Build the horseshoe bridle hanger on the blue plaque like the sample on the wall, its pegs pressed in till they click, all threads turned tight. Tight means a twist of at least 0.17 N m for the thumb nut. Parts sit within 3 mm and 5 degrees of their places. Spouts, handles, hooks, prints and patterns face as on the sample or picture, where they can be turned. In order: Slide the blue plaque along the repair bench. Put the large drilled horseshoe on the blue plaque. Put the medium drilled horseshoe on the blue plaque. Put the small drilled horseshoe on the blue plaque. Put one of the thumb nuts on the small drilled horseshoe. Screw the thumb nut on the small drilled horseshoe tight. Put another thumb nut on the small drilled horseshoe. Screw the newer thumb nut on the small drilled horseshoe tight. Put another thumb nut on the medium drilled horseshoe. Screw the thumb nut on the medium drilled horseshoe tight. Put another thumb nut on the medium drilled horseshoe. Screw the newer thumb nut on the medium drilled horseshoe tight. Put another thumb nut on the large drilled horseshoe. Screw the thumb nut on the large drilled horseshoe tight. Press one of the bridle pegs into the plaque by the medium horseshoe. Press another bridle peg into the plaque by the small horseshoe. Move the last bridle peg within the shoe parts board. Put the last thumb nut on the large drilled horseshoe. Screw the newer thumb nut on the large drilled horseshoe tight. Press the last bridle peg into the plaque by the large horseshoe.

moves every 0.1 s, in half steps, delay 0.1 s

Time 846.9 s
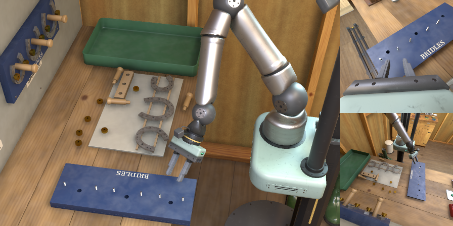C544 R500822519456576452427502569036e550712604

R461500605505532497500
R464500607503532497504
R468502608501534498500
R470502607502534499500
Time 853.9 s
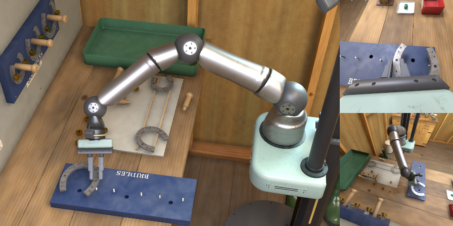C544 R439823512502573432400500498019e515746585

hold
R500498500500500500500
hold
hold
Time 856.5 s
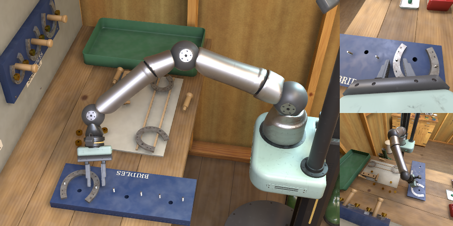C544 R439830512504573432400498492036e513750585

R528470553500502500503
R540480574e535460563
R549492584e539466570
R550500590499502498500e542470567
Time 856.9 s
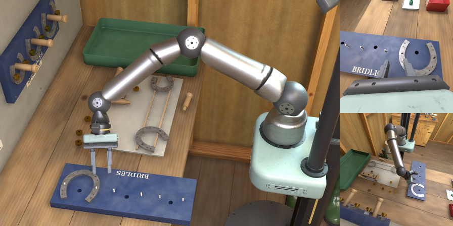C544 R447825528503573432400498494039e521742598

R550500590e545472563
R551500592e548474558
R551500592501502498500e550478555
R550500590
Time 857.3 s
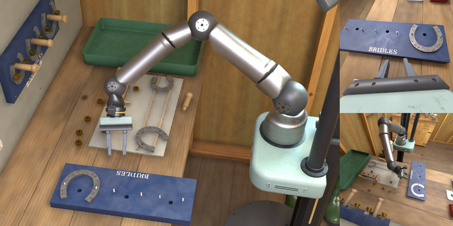C544 R457825546503573432400499495039e532736611

R550500590
R546502583499502498500
R539504570
R526510545
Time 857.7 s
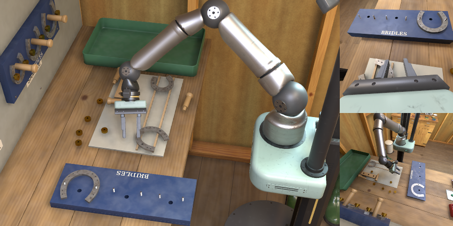C544 R468825565502573432400500497039e542732621

R512516524
R504514509
R501508502
hold
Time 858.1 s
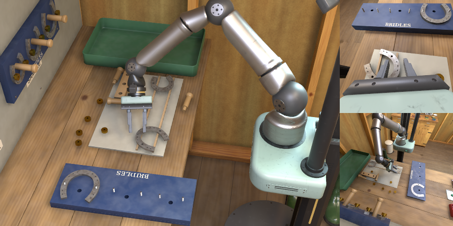C544 R471828570502573432400500497039e542733622

hold
R500500500
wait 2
R500508500
R500516500
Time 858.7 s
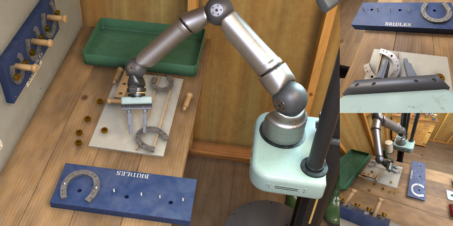C544 R471829570502573432400500497039e542734622

R500524500
R501526502500502500500
R501522502
R500514500
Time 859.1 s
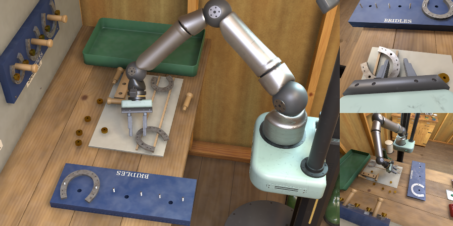C544 R471833570502573432400500498039e541736623

hold
R500502500
R500500500500500500461
hold
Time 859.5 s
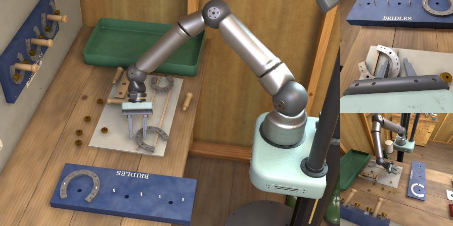C544 R471835570502573432400500498039e540737623

R500500500
hold
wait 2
R500488500
R499474498e511486501
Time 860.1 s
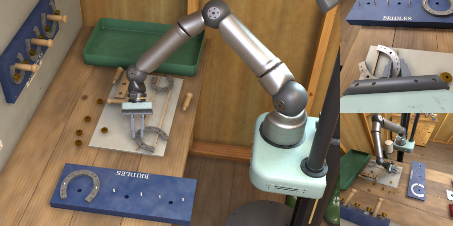C544 R471835570502573432400500498021e541736623

R497456482500508500500
R491446465500518500500
R486462446499526498500
R482484432499534498500
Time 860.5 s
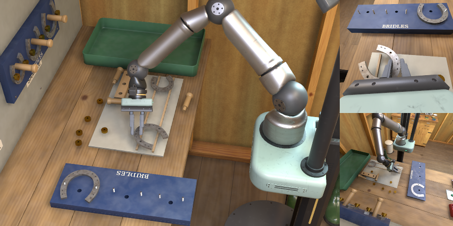C544 R469825564495573432400499507021e544729620

R481494428500538500500
R483494428500538500500
R483496428499536498500
R481496428500536500500
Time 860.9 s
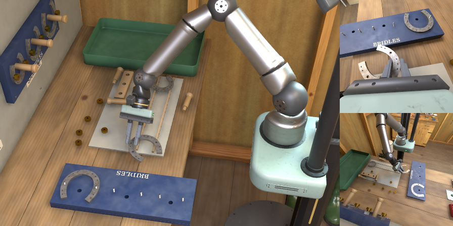C544 R465824548476573436406500535021e543723612

R481496428500538500500
R484496430500536500500
R484496430500536500500
R484496432500536500500
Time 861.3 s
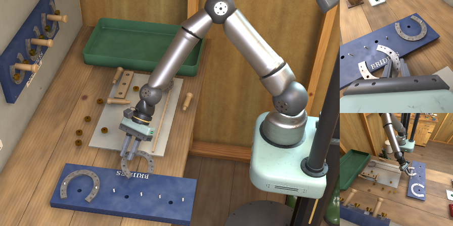C544 R461824532459573446420500560021e539719601

R485496434499536498500
R486496440498532499500
R491496457498522501500
R494498477500514500500e495494464
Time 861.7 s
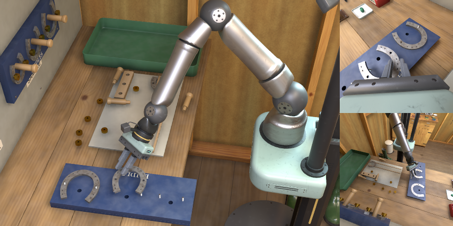C544 R458823517446573459440500580021e535718588

R497500488e496496478
R500502494e497502495
R501502502e497504503
Re499504504
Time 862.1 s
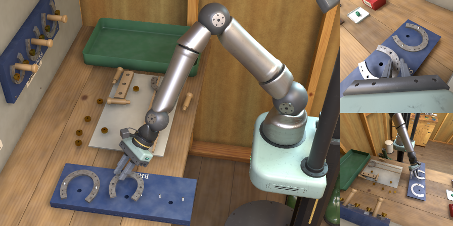C544 R457824516445573461442500581021e534717586

hold
hold
hold
hold
R502508499498502501500
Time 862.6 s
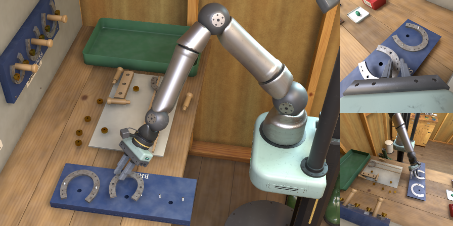C544 R457824516445574460442500581021e534717586

R502514499
R500514500
R500510500
R500508500
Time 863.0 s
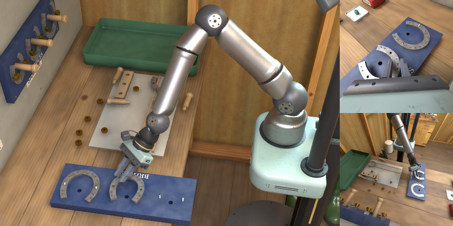C544 R458827516444573461442500582021e532721588

R500508500
R502512499
R500516500
R500514500
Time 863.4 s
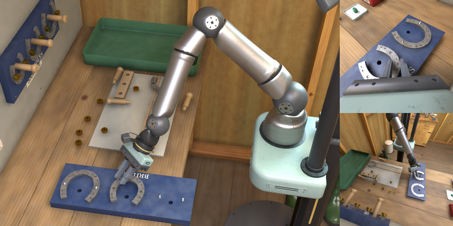C544 R457831516444573461442500582021e530724590

R500512500
R502508499
hold
hold
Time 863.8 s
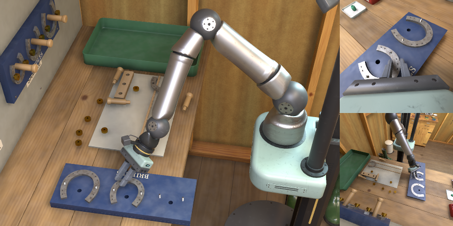C544 R458832516444573461442500582021e529726590

R500500500500500500515
hold
hold
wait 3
R500488500
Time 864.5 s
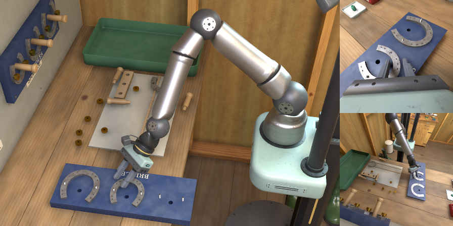C544 R458832516444573461442500582036e529726590

R502476506500502500500
R509468527501506498500
R514468554500512494500
R519480580500516492500
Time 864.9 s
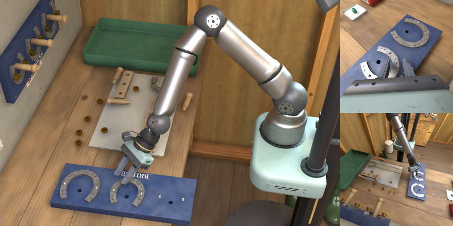C544 R459826520444574463445500584036e536718590

R522494600502520491503
R525500605502522491500
R527502605502524491500
R527504605502524493500
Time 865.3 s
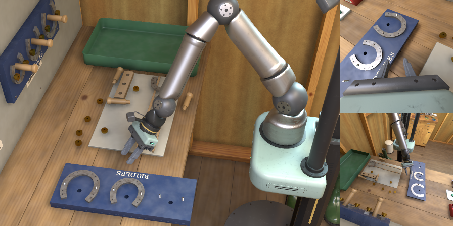C544 R464825542444578472459503591039e546711596

R525502603502522493500
R525500605502522493500
R527500605502524493500
R525502605501524496500
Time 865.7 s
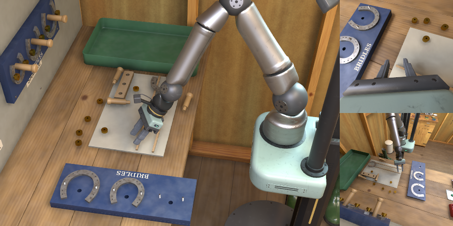C544 R470825565444581484476503597039e555707601

R525502603501524496500
R525500605503524497500
R527500603503524497500
R525502605501524498500
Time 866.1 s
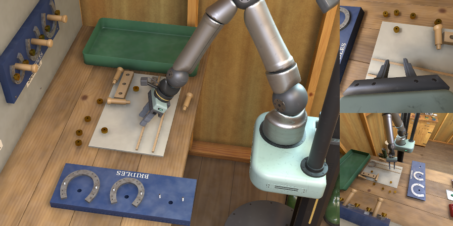C544 R475825589444583495495502600039e563705605

R525500605502524499500
R527500605502524499500
R525500605502524499500
R525500605502524501500e521502517
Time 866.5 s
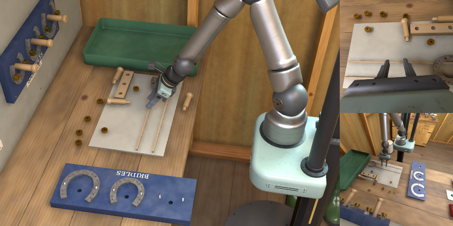C544 R481825612445583506514502599039e569705610

R527500603502524501500
R524502591502522501500
R518506578502518501500
R513510550502512501500
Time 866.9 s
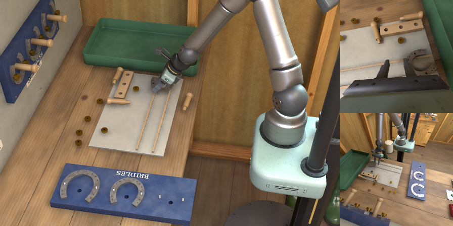C544 R486826634446582517531500595039e573706615

R507514525
R503512510500502500500
R499506504
R500504500
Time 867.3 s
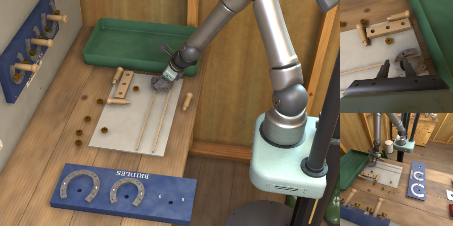C544 R488828640446582520535500594039e573708618

hold
hold
hold
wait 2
R499506498
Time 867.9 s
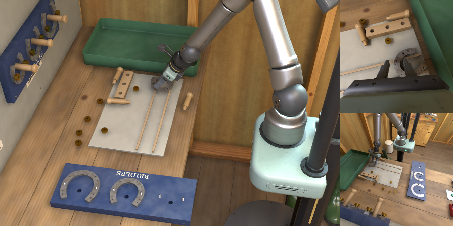C544 R488829640446582520535500594039e573708618

R499514498
R500524500
R501526502501500502500
R501522502
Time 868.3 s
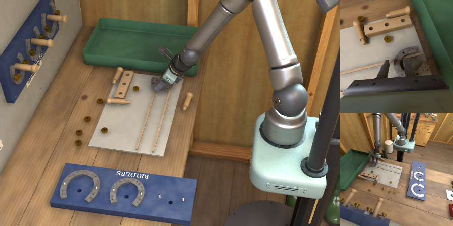C544 R487833640446582520535500594039e573712624

R502514499
R499506498
hold
hold
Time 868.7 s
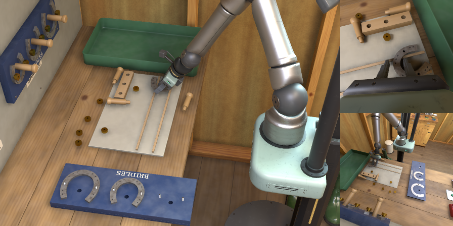C544 R488835639446582520535500594039e573714626

R500500500500500500462
hold
hold
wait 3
R500488500
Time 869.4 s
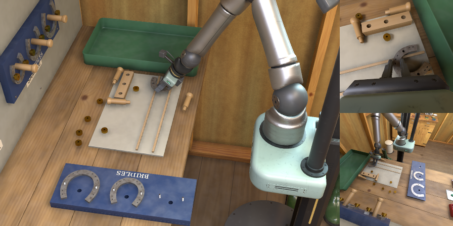C544 R488835639446582520535500594021e573714626

R499474498500498500500
R502458483502490499500
R504450466502480499500
R504462451500472500500
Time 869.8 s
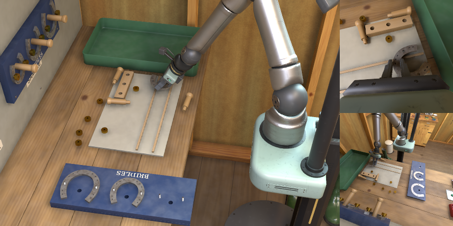C544 R488828637445582517529500596021e576708619

R504484443500466500500
R503494439500462500500
R504498437500462500500
R504498437500464500500
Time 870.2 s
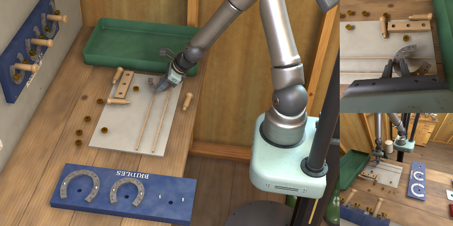C544 R489825624442582502503500600021e580707619

R505498439500464500500
R507498438500462500500
R509498438501462502500
R507498438501464502500
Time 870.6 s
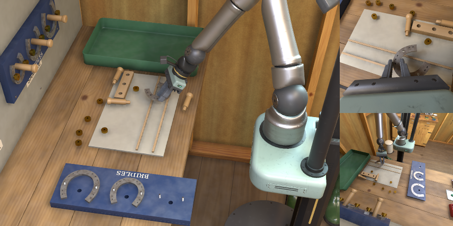C544 R490825610444582485474500597021e582708621

R507498438500464500500
R509500438500462500500
R509498438500462500500
R509498440500464500500
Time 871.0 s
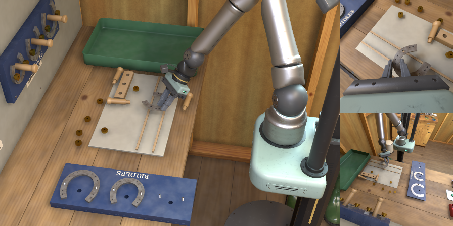C544 R492825594452582468445500583021e580709622

R507498440500464500500
R509498440500464500500
R509498440500464500500e480508503
R509498440500462500500
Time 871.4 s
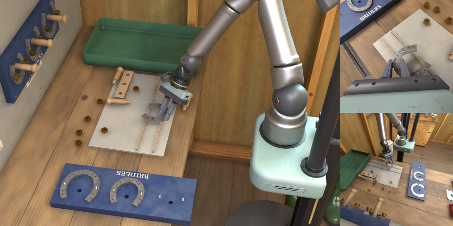C544 R494824582461582457426500567021e575710622

R510498442500464500500
R509498440500464500500
R510498442501464502500
R510498442501464502500
